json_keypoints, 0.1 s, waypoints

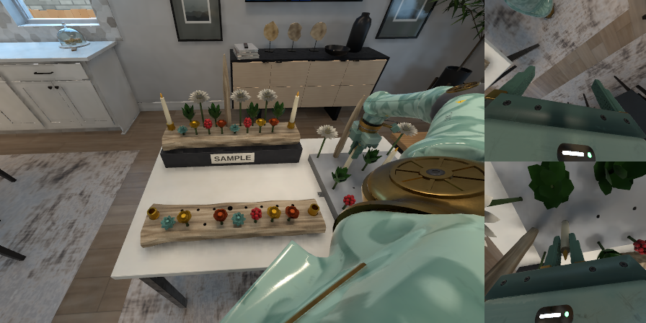R 209 -765 102, 0 0 -100, -77 64 0, 16. L 326 423 309, 0 0 -100, 0 100 0, 110. Base. Head -43 44. Camera 106 -56 605, 52 -49 -70, -68 -73 0
{"right": {"points": [208.6, -764.6, 221.8, 222.4, -776.1, 101.8, 194.7, -753.1, 101.8]}, "left": {"points": [326.4, 423.6, 429.1, 326.1, 488.4, 309.0, 326.2, 358.4, 309.2]}, "base": [0.0, 0.0, 0.000], "head": [-0.753, 0.773]}

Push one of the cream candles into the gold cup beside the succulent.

{"right": {"points": [213.3, -754.0, 270.1, 225.6, -764.7, 150.1, 200.5, -743.7, 150.1]}, "left": {"points": [326.1, 423.8, 429.0, 326.0, 488.8, 309.0, 326.1, 358.8, 309.1]}, "base": [-0.4, -0.4, 0.000], "head": [-0.738, 0.776]}
